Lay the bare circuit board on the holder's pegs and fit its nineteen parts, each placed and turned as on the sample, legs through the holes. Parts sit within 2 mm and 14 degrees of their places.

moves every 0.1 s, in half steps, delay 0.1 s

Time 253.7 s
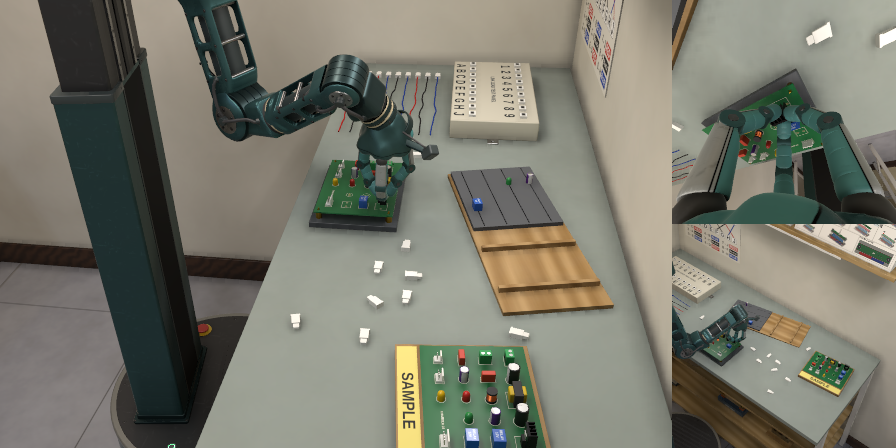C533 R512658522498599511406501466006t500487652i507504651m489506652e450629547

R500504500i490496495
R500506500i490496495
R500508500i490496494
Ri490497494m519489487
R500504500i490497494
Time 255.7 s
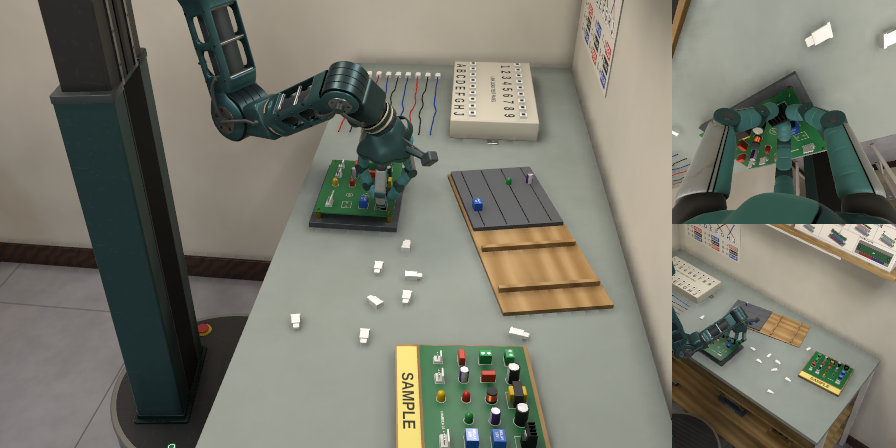C533 R512661522498599511406501467014t500483651i510506651m486508652e449629548

Rt500500501i504502501
hold
Ri502501501
R500498500t500498500i503502501m498501501
R500494500
R500490500t500497500i503502500m497502500
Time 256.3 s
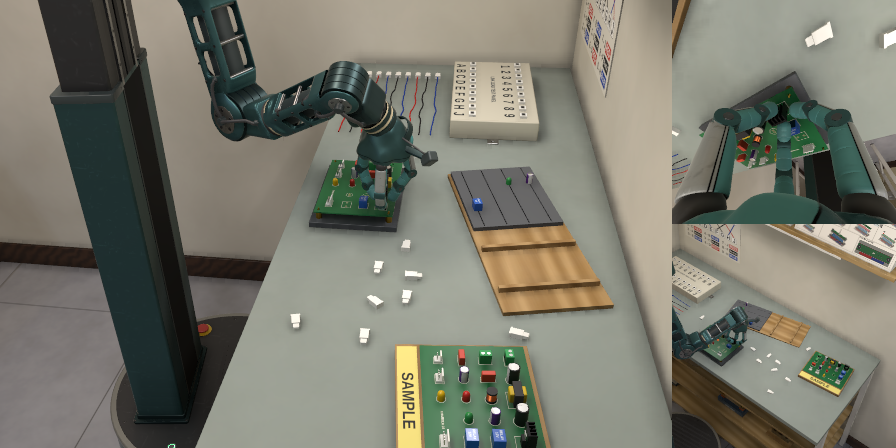C533 R512661522498599511406501467018t500482652i515509652m485509652e449629548

R500484500i502501500
R500478500t500503500i498499500m502499500
R505472502t500503499i497498499m504498499
R516468506t500507497i491495496m509495496
R540472515498496501500t500500501i500500501m501500500
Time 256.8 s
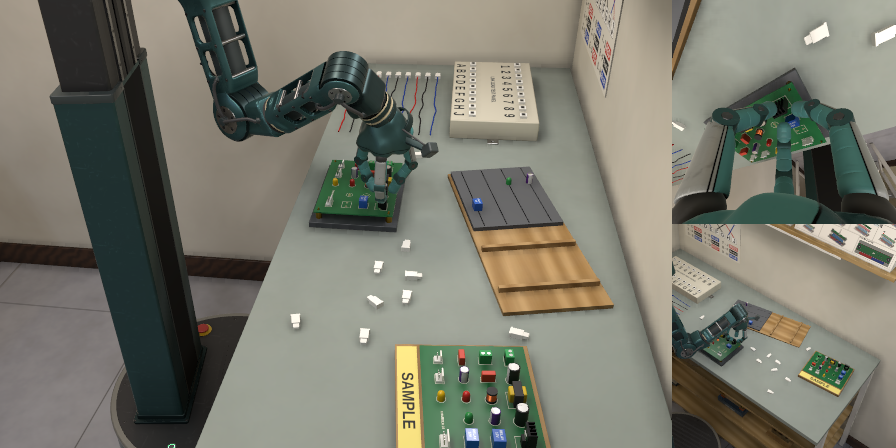C533 R512656522498599511406502467020t500482652i516509652m484509652e451629547

R561480522497494499500t500503499i496498498m504498498
R582488530497492497500t500498501i502501502m497501502
R593492534497490497500t500502499i498499499m501499500
R598496536497490497500t500506498i493496497m507496497
R598498536497490497500t500499500i499500500m500500501
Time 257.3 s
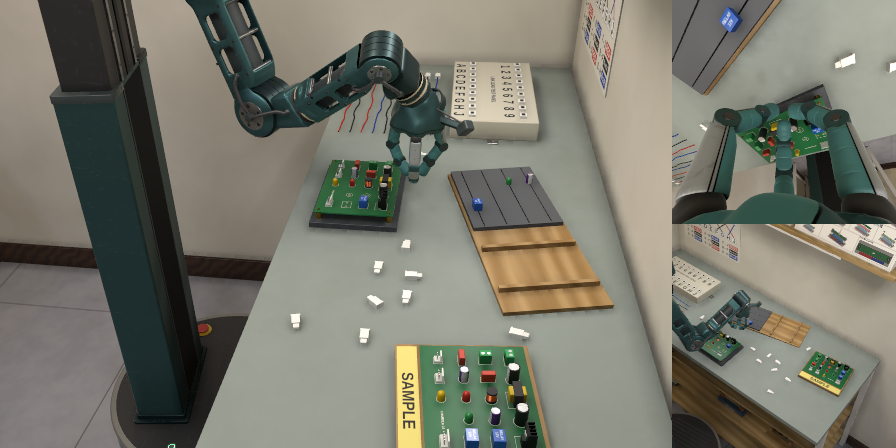C533 R531651529498600508408501461013t500485651i512507651m488507651e466624544

R598500536495490498500t500503499i495497498m505497498
R599500538495490498500t500496502i505503503m495503503
R599502538497490497500
R598506536496490495500
R597510534496490495500
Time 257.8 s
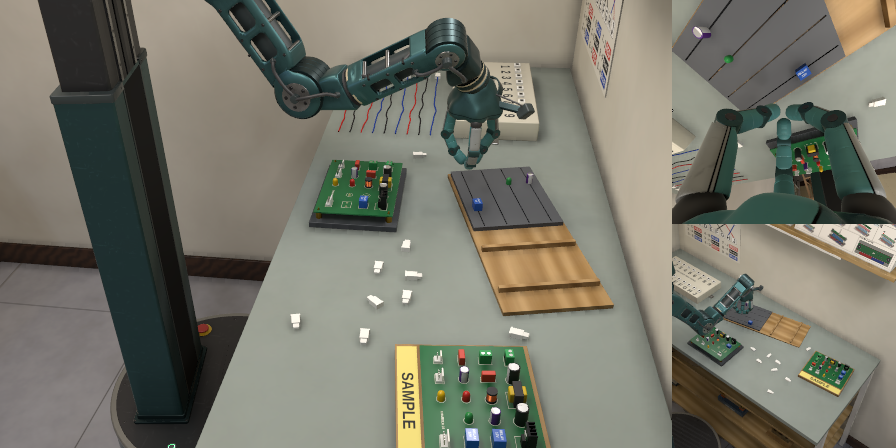C533 R554651537498600504411500454011t500485652i511507651m489507652e481616545

R593512534497492497500
R584514529497492497500
R575516525497492497500
R562520520
R547522516498496496500
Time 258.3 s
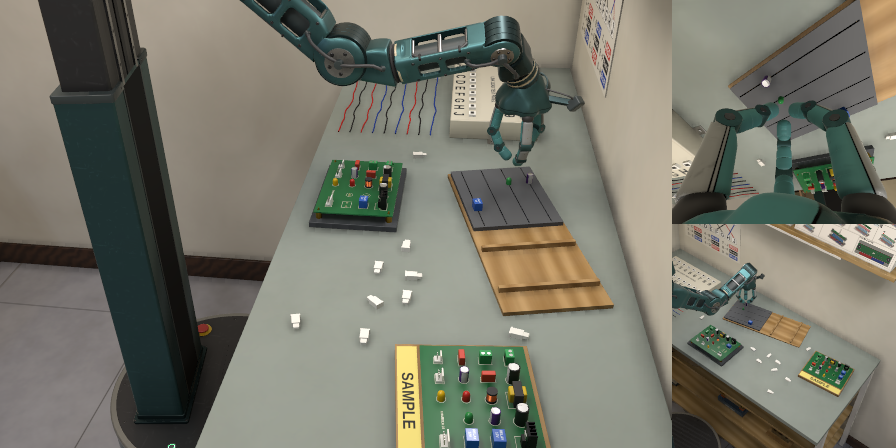C533 R577654546499600501416499446015t500484652i513508652m487508652e498602548

R528526509
R512524503
R503516501
hold
R500500500
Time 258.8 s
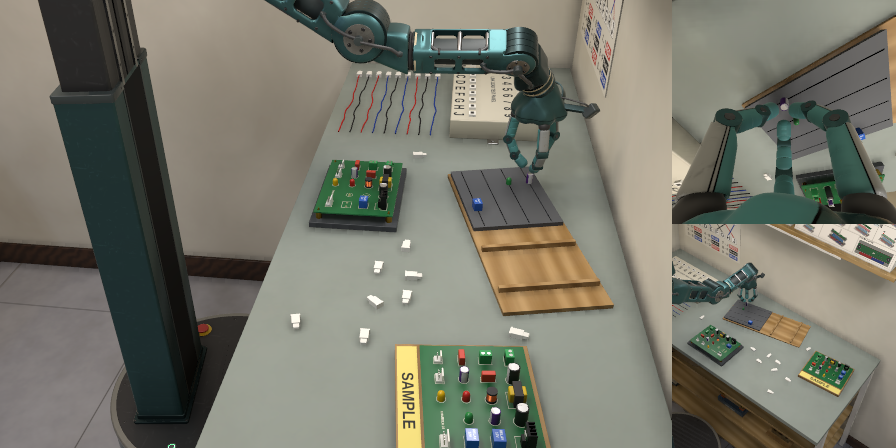C533 R584660548500600500417500445015t500484652i513508652m487508652e505594549

hold
hold
R502510499
R499522498
R499528498
R500526500
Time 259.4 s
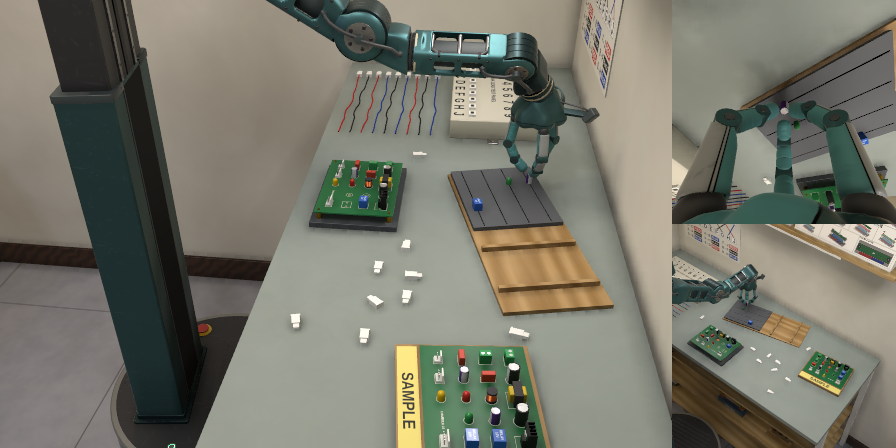C533 R584663548500600500417500445015t500484652i513508652m487508652e505594548

R500518500
R500512500
hold
hold
hold
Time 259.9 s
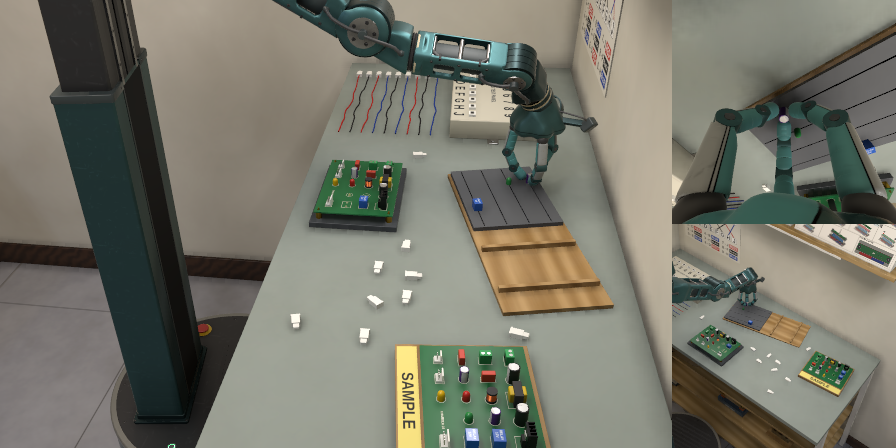C533 R584666548500600500417500445015t500484652i513508652m487508652e506591548

Rt500504500i496498500m504498500
hold
Rt500505500i496497500m505497500
Rt500501500i499499499m501499499
Rt500505497i493496495m507496495
Rt500509494i487492491m513492491
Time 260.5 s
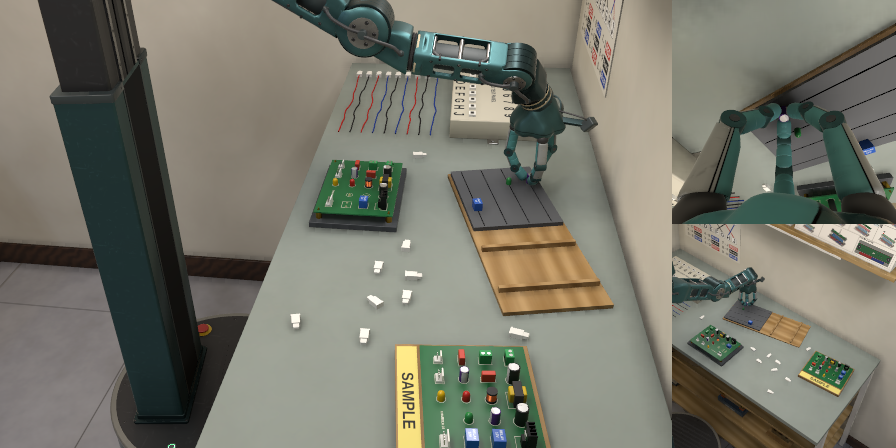C533 R584666548500600500417500445010t500487653i511507653m489507653e506591548

Rt500512493i483490489m517490489
Ri484491491m516491491
R500490500
R500470500
R500460500500500496500
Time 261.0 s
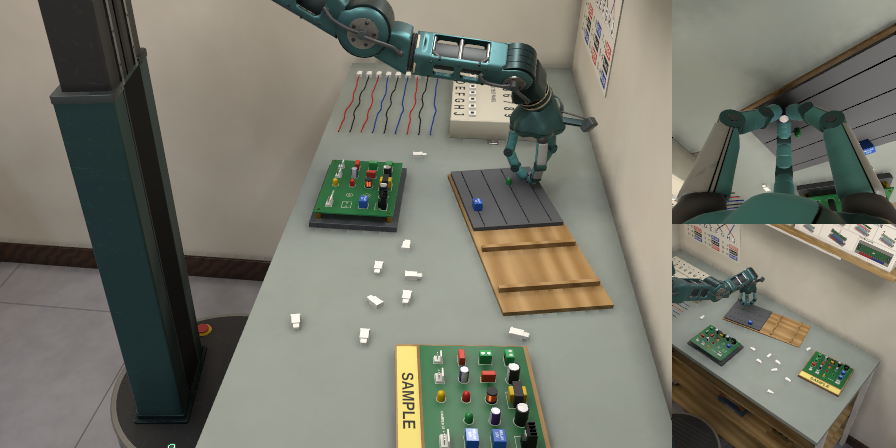C533 R584666548500600500417500445007t500488651i510506652m490506652e506592548

R498462501499500487500
R496472500498500477500
R496480500498500468500
R496488500498500463500
R496492500497500464500
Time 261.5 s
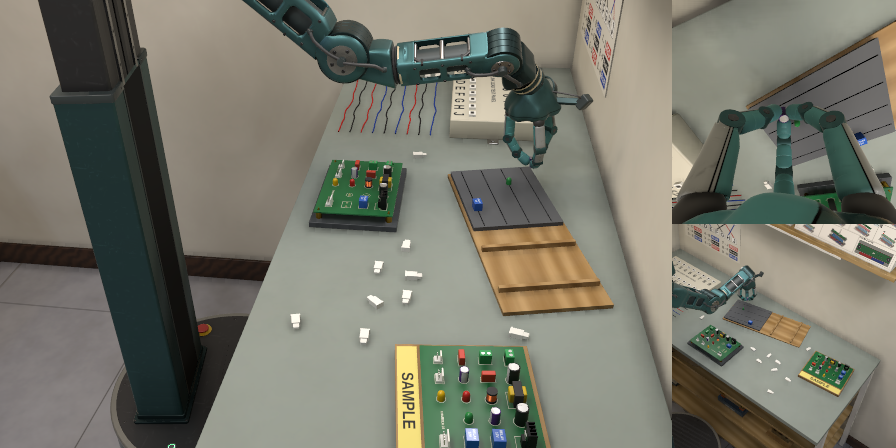C533 R584657548519598499418515445007t500488651i510506652m490506652e492608550

R496492500496500467500
R498492501497500470500
R500494500493484479500
R500498500479454492500
R502500499467426500500
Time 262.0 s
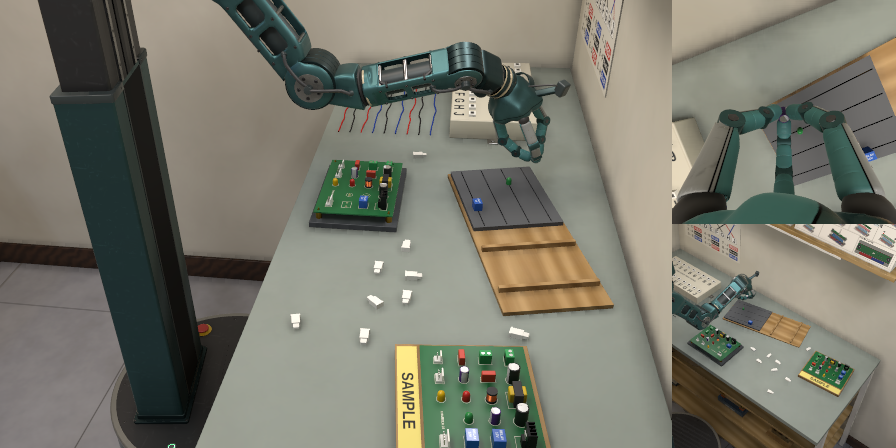C533 R584655548541591497426532441007t500488651i510506652m490506652e483616551

R502500499458410504500
R502500499455402503500
R500500500453398504500
R500498500453396504500
R500498500452396505500
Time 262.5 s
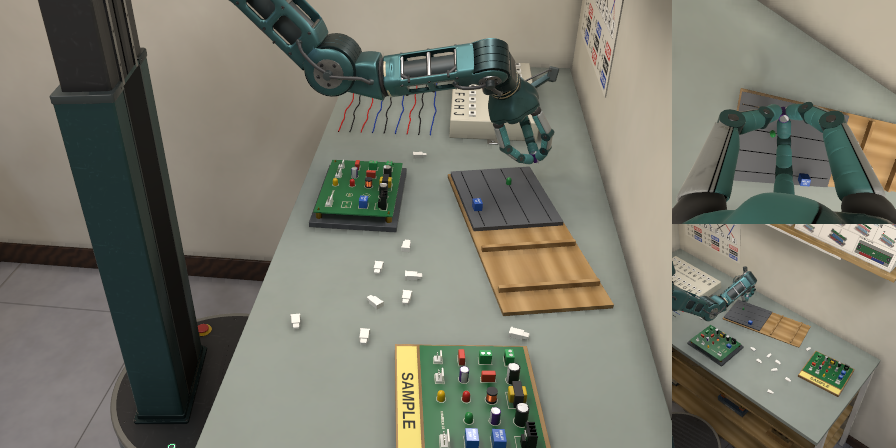C533 R584655548543590496491500400007t500488651i510506652m490506652e494607547

R501498502453398504500
R501500502453398504500
R501500502453398504500
R499498503452398505500
R499498503452398505500
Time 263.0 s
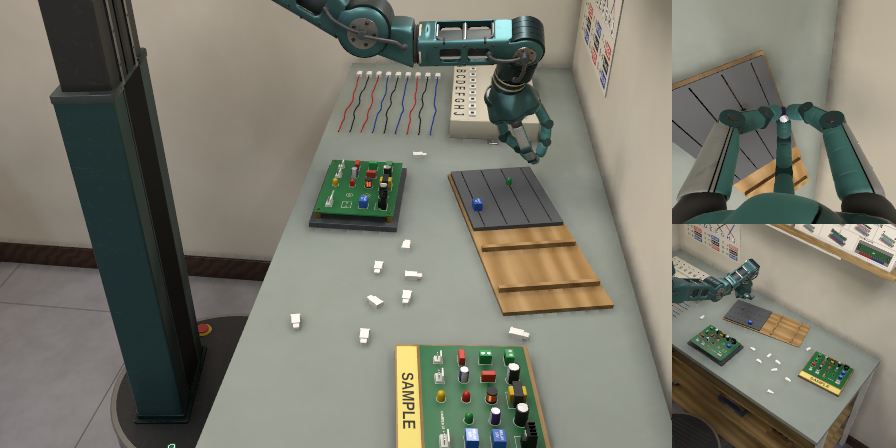C533 R584655548543590497571464440007t500488651i510506652m490506652e507590549

R500498500453398502500
R500500500453398502500
R500500500451400503500
R500500500453406504500
R500500500460414503500
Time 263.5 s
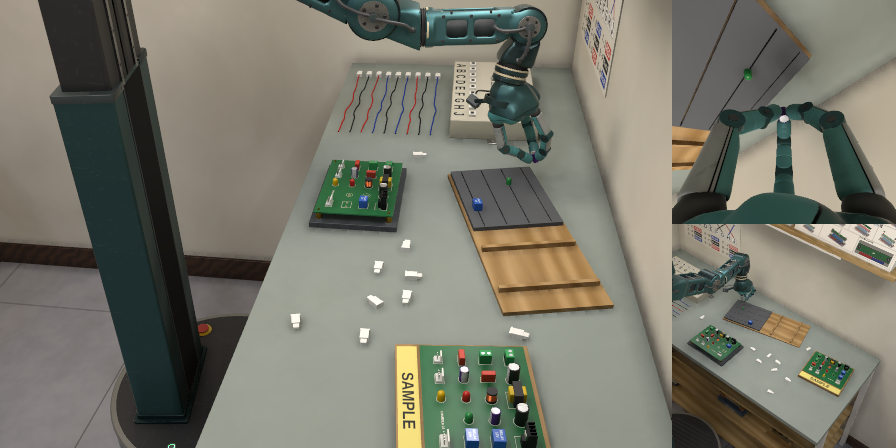C533 R584655548543590498585461535007t500488651i510506652m490506652e509588557

R486498498469432504500
R462494494479454507500
R438490489487470510500
R423488485488472512500
R414490485489470514500
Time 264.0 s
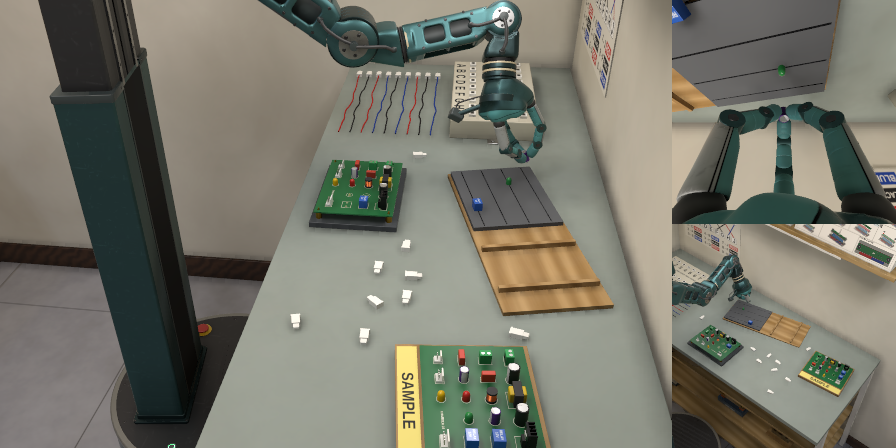C533 R575654546538593498552481583007t500488651i510506652m490506652e495606561

R411490484490468516500
R411490484490466516500
R411490484492466515500
R411490484492466515500
R409490485492466515500
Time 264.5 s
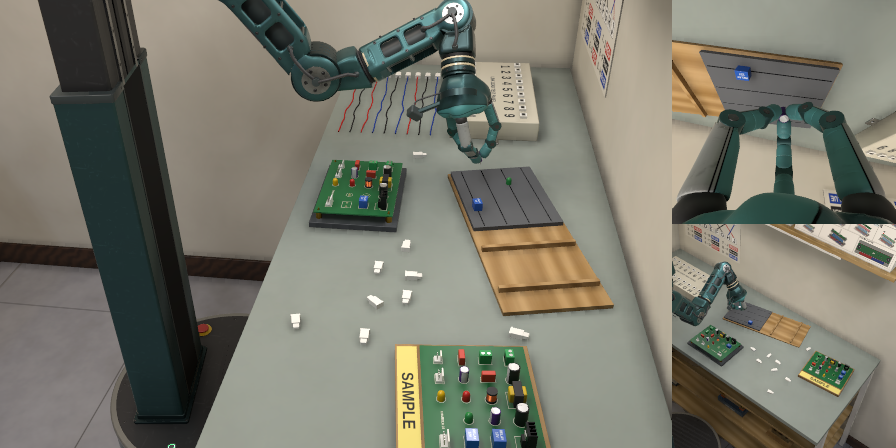C533 R554651543527596498530493595007t500488651i510506652m490506652e482617560

R409492485492464517500
R412494486494464516500
R411496484496464515500
R411498484496464515500
R411498484497464517500
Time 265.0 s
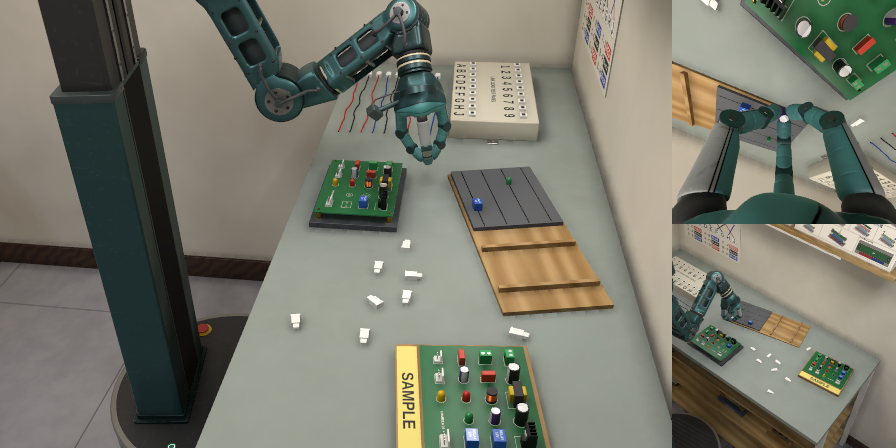C533 R531649539515599499500501600007t500488651i510506652m490506652e465626559

R411500484499466516500
R416506486498468514500
R425514486499470512500
R446528492500478509500
R473544495501490506500
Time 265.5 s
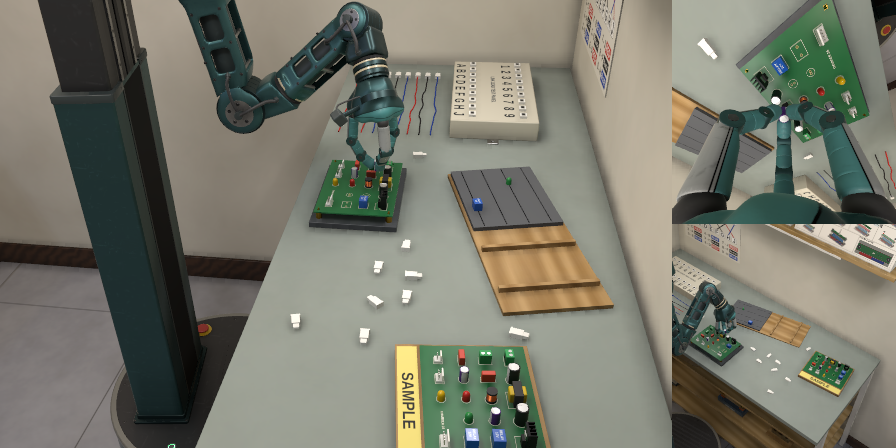C533 R509650535502600500470501595007t500488651i510506652m490506652e448630558

R493548499
R502542499500500500500
R503526501
R500512500
Rt500511495i485490490m515491490
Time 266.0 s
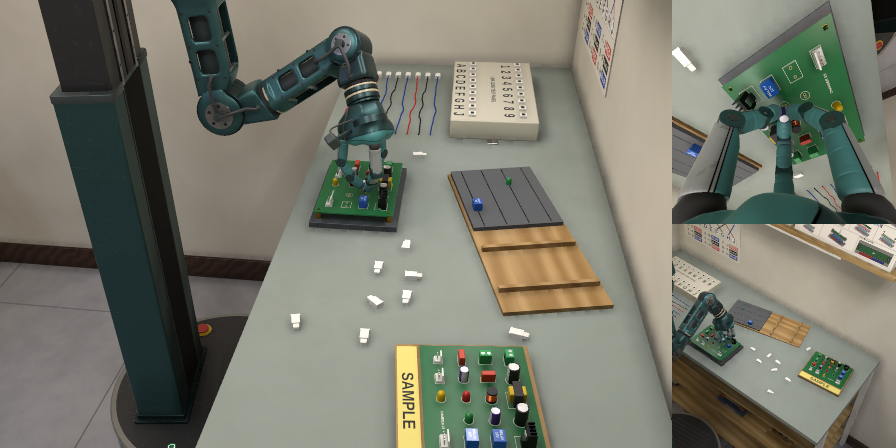C533 R505660534500600500466500594007t500488651i510506652m490506652e440631559

hold
hold
hold
R500502500500502500500
R500506500
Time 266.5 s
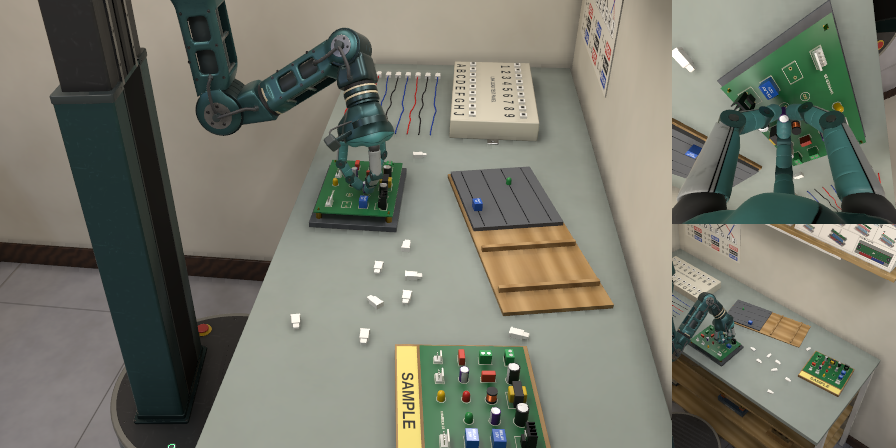C533 R505661534500600500466500594007t500488652i510506652m490506652e440631559

R498508501i485490490m515491490
R501506502i485490490m515491490
R501504502i485490490m515491490
R500504500i485490490
R500506500i485490490
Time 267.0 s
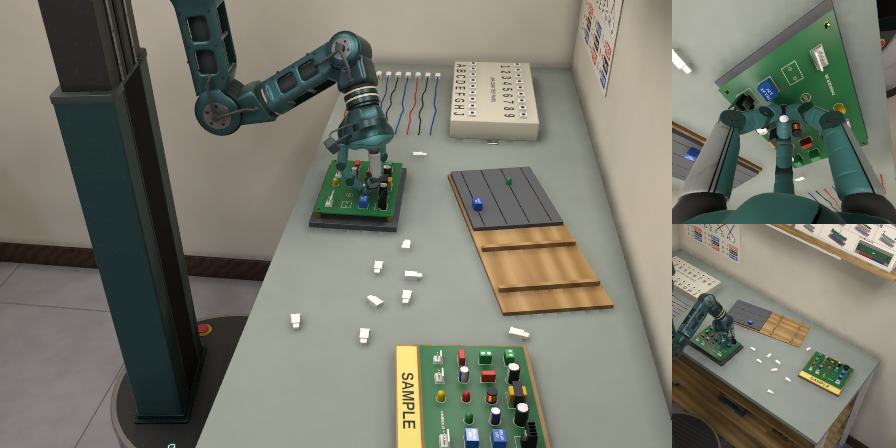C533 R505662534500600500466500594007t500488652i510506652m490506652e439631559

R500506500i485490490
Ri485490490
Ri485490490
Ri485490490
Ri485490490
Rt500506498i492495496m508495496
Rt500499500i499500500m501500500
Ri501500500m499500500
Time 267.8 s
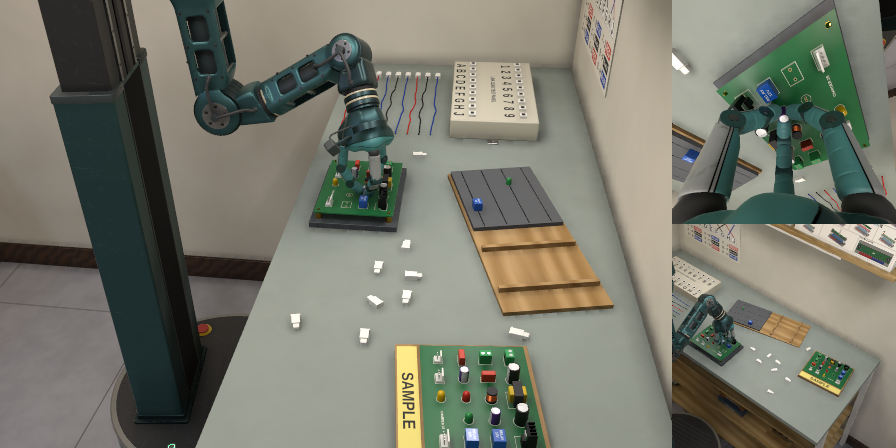C533 R505663534500600500466500594008t500487652i510506652m490506652e439631559

Rt500498500i501501500m499501500
Rt500498499i502501499m499501499
hold
Rt500499500
Rm498501500
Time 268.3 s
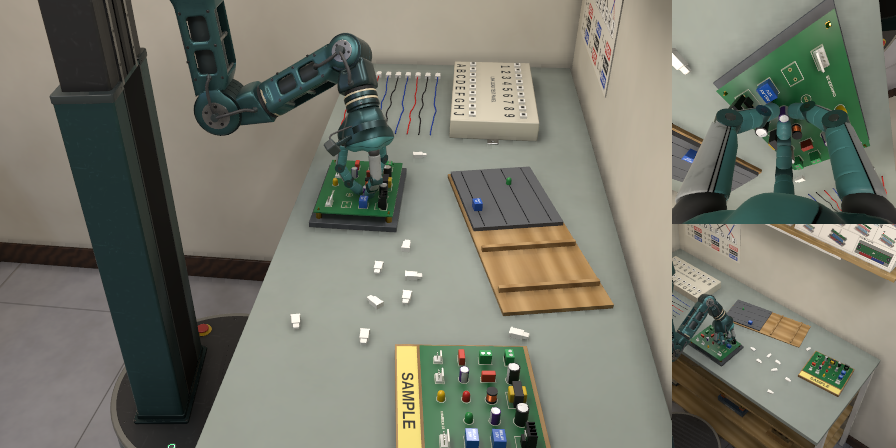C533 R505663534500600500466500594013t500485651i513507652m488507652e439631559

Ri501501501
hold
Rt500499501
hold
R500498500t500498500i502501500m498501500
R500492500
R500486500t500497500i503502500m497502501
R500480500i502501500
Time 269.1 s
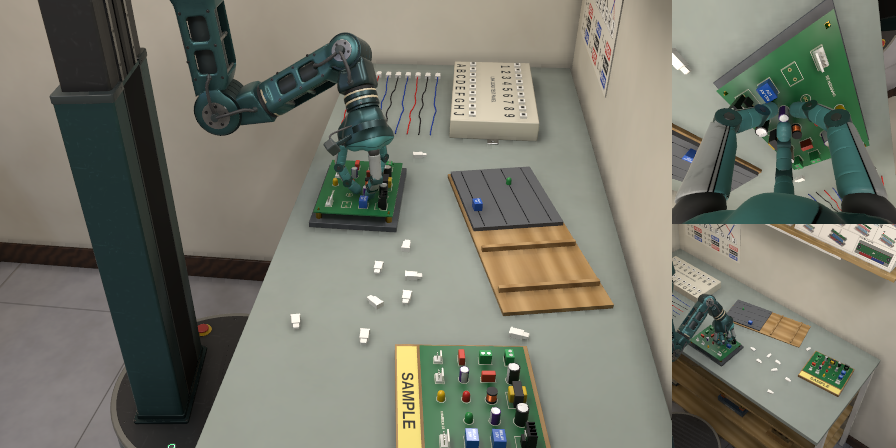C533 R505663534500600500466500594018t500483652i515509653m485508652e439631559

R500472500
R500464500
R513462499500494500500
R533464496500486500500
R557472494500476500500
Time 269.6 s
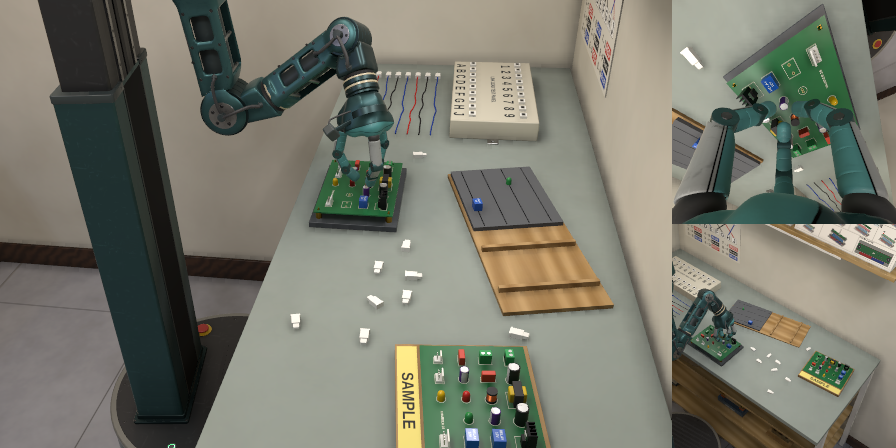C533 R506655534500600500465500594023t500480653i517510653m483510653e443631559

R573484490500470500500
R582492491500464500500
R584496490500464500500
R584498490500464500500
R582502491500464500500
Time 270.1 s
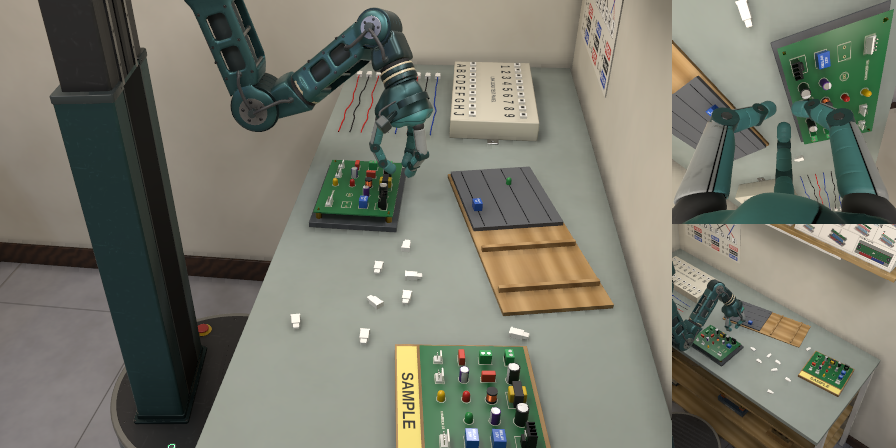C533 R524651532500600500442500581023t500480653i517510653m483510653e458628556

R582506491499464498500
R581510489501464497500
R575512490501468497500
R568514490499470498500
R557520494499474498500
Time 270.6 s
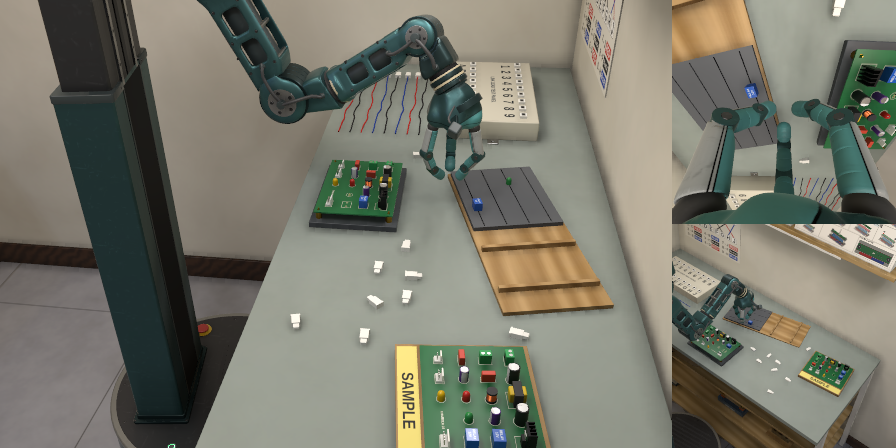C533 R544653530499600500419499559023t500480653i517510653m483510653e472622552

R547524496501480497500
R532526498501486497500
R517526499
R506520499
R500512500500500500500
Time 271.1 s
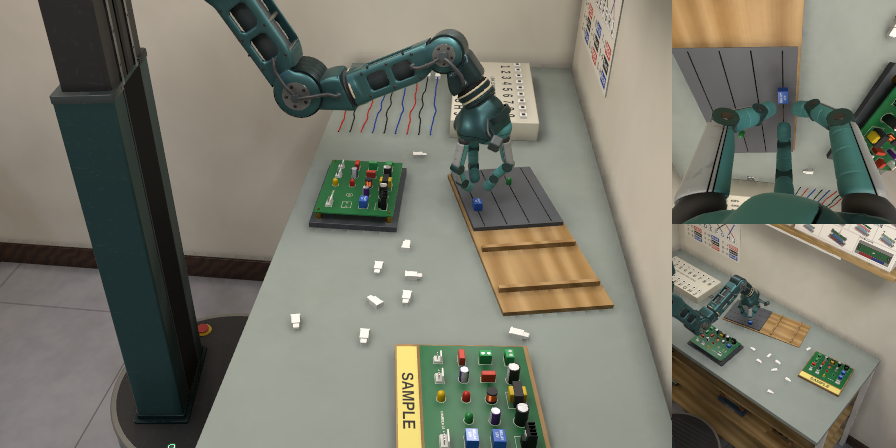C533 R555658528500600500411500545023t500480653i517510653m483510653e478619550

hold
R500500500
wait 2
R500510500500498500500
R500522500
R497528499
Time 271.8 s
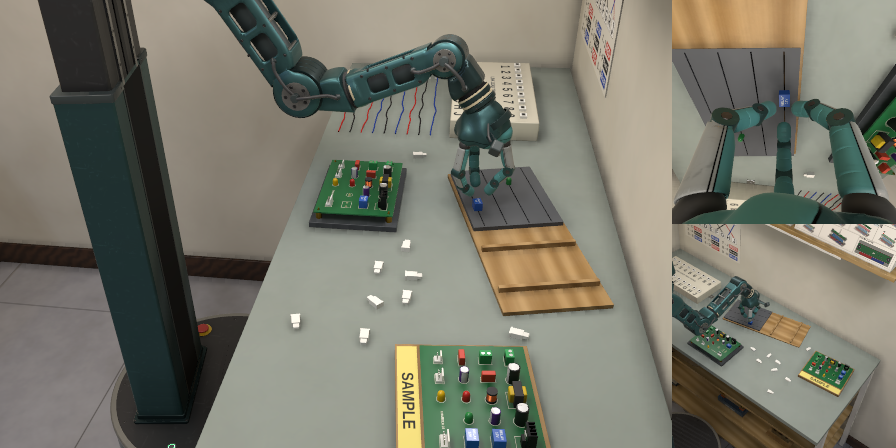C533 R556660528500600500411500545023t500480653i517510653m483510653e477619550

R499526498
R500520500
R500512500
R500506500
hold
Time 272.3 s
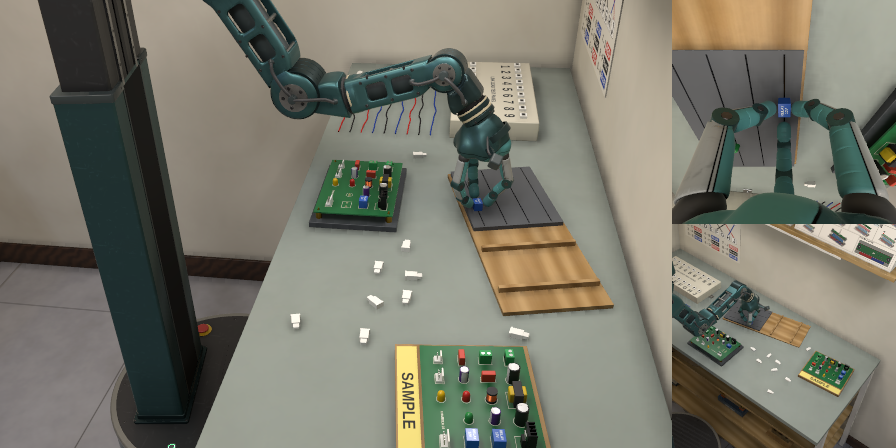C533 R555666528500600500410500544023t500480653i517510653m483510653e476620550

hold
Rt500503500i497499500m503498500
Rt500506500i496497500m505497500
hold
Ri498499500m505497500
Rt500500499i500500499m505497499
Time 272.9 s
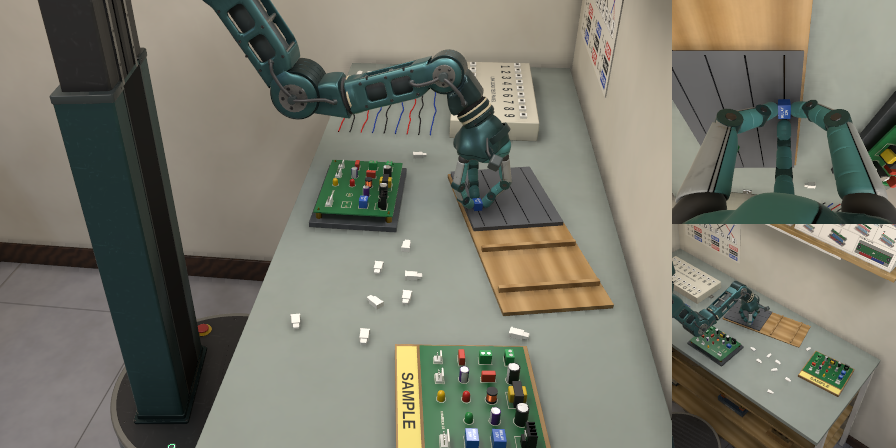C533 R555666528500600500410500544016t500484653i515509653m487508653e476620550

Rm505497499
Rm505497499
Rm504498500
Rt500501499i498499499m501500499
Rt500505498i494496497m504498497
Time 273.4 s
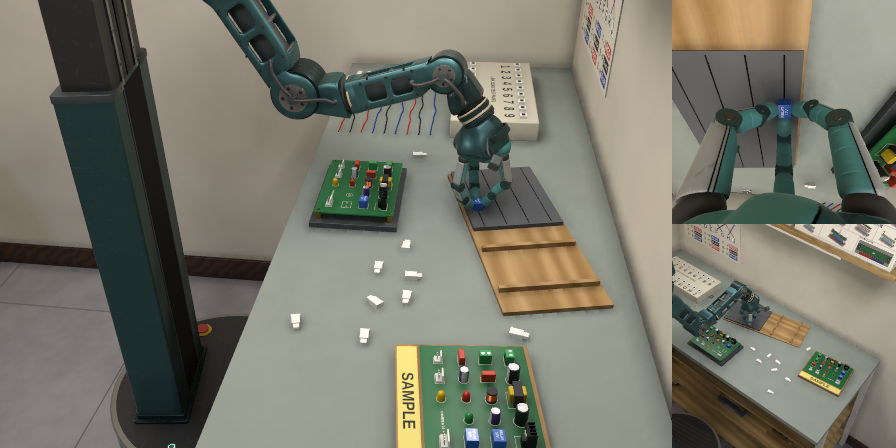C533 R555667528500600500410500544013t500483653i516509653m493504653e476620550

Rt500507497i492495496m505497496
Rt500506498
hold
hold
R500480500t500508496i489493494m509495495
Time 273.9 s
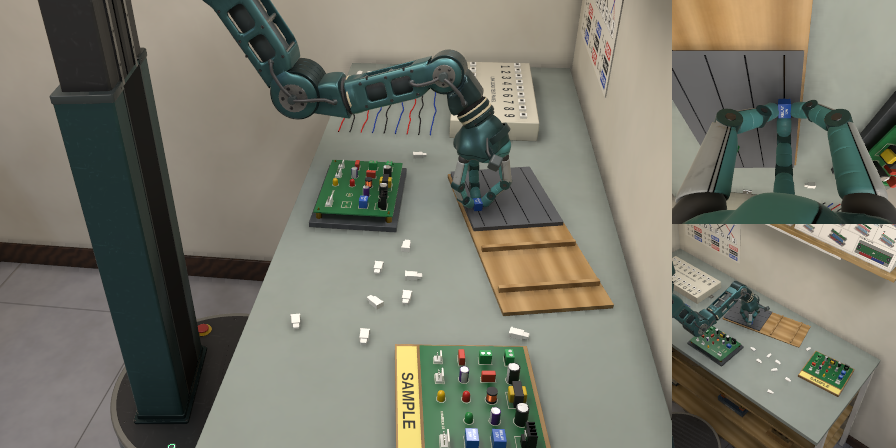C533 R555667528500600500410500544010t500485652i514508652m494504651e476620550

R498458501t500509496i488493494m510494494
R483438501500502500500i488492494
R463434502498504501500t500510495i487492493
R433442503496508500500i487492492m510494493
R407458504496510502500t500512494i485491491m512493492
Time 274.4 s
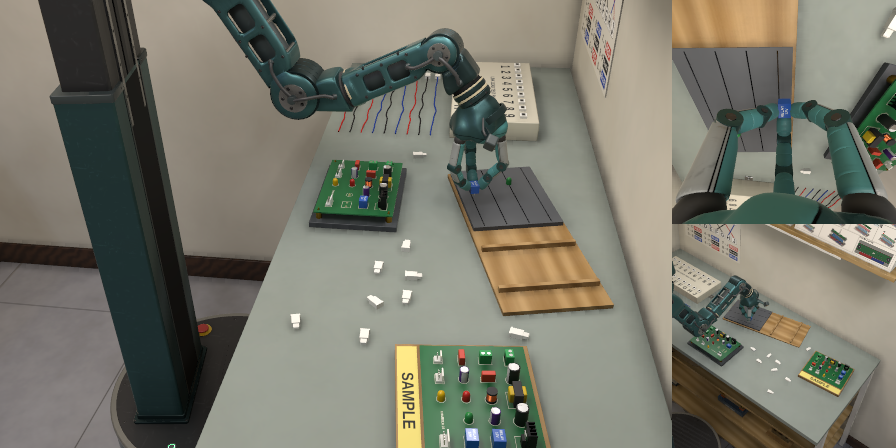C533 R552656528500600500411500546008t500485652i514508652m495503651e475620550

R390474505496512502500i485490491
R386484502496512502500
R384490503496514502500i485490491
R384496503496514502500
R384502503495514503500
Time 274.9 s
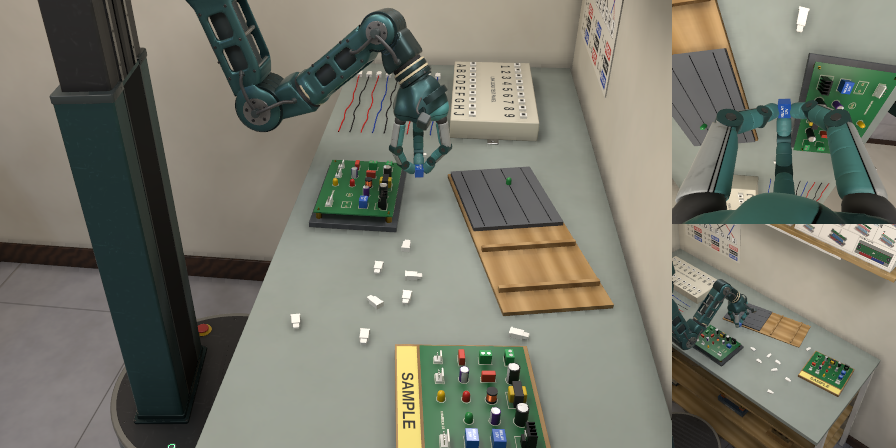C533 R526648529501600496416503554008t500485652i514508652m495503651e457628554

R387506504495512504500
R398514503496512502500i485490491
R413524503496510502500i485490491
R448540502i485490491
R480552500i485490491
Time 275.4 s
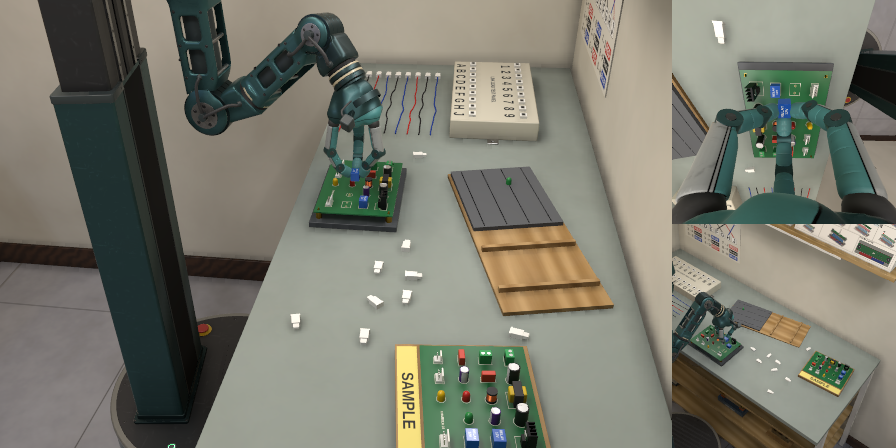C533 R499651530499600492423504563008t500485652i514508652m495503651e432631560

R500550500i485490491
R502538499i486490491
R502520499i486490491
Ri486490491
Ri486490491
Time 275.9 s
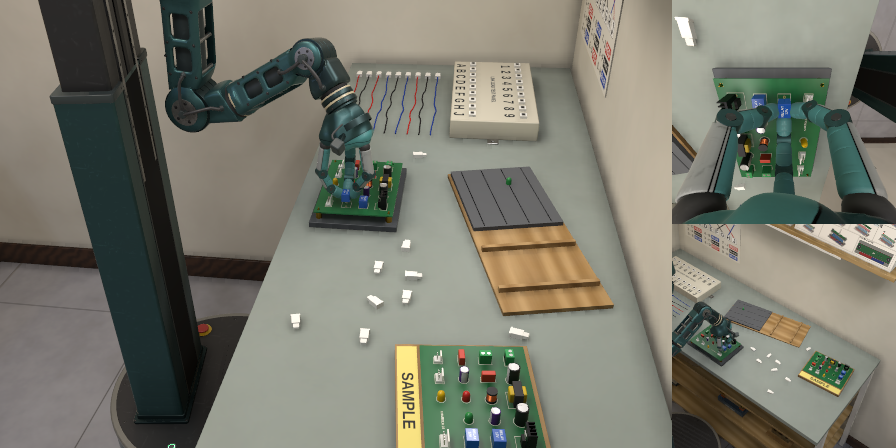C533 R496661530498600492423504563008t500485652i514508652m495503651e425630563

Ri486489491
Ri486489491
Ri486489491m511494493
Ri486489491
R500502500i486489491
R500504500500502500500i486489491
R500506500i486489491
R500508500i486489491
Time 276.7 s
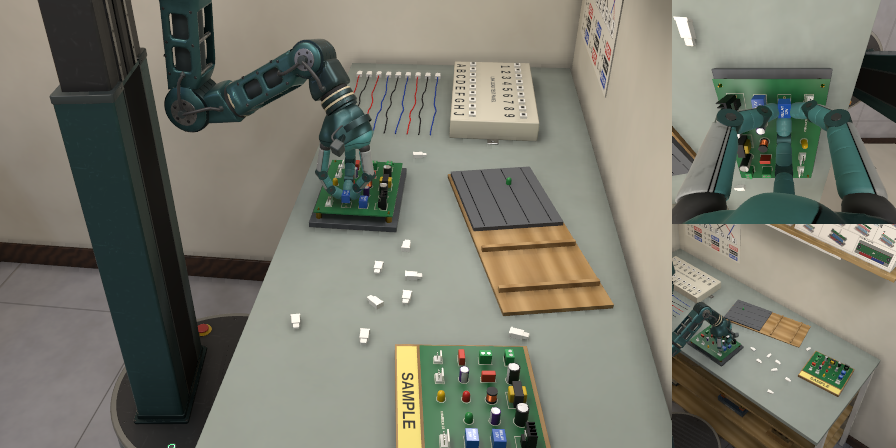C533 R496662530499600492423504564008t500485652i514508652m495503651e425630563

Ri486489491
R498506501i486489491
R500508500i486489491
R500512500i486489491
R500500500i486489492
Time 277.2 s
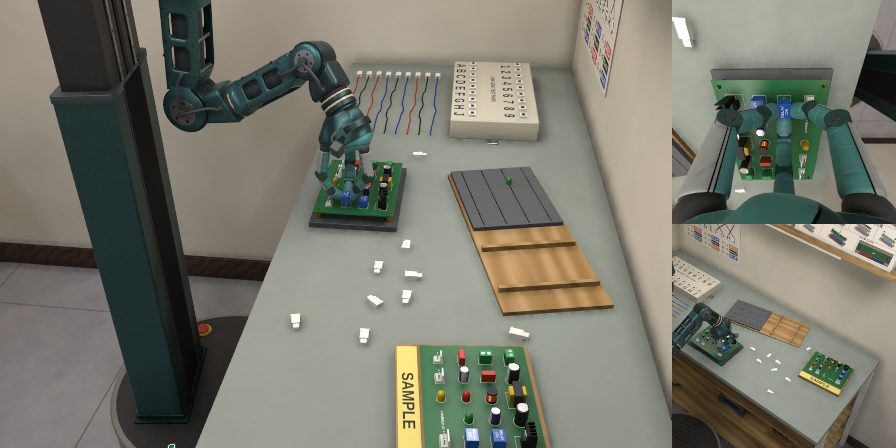C533 R496662530499600492423505564008t500486652i514508651m495503650e424630563

Ri487489492m510494494
Ri486489492
Rt501512494i486488491
Rt501512494i486488491
Rt501512494i486488491
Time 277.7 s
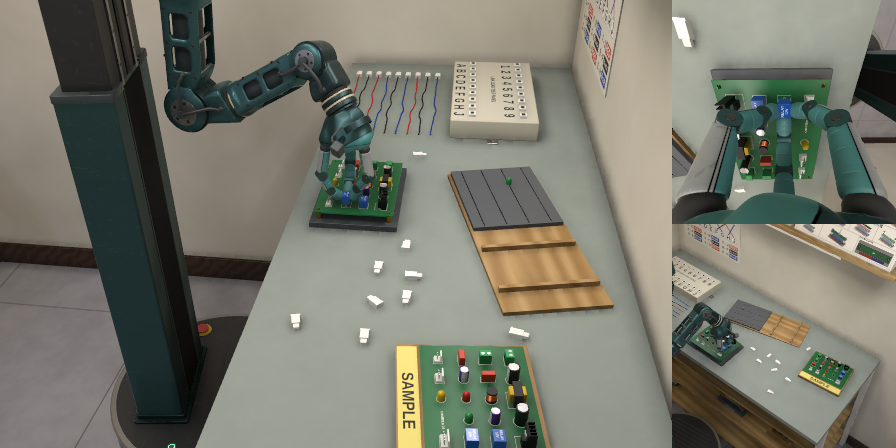C533 R496662530499600492423504564008t500486652i514508652m495503651e425630563

R500500500t501512494i486488491
R500498500t501512494i486488491
R499496498503498501500t501512494i486488491
R500496496507496501500t501512494i486488491
R500498496510496502500t501512494i486488491
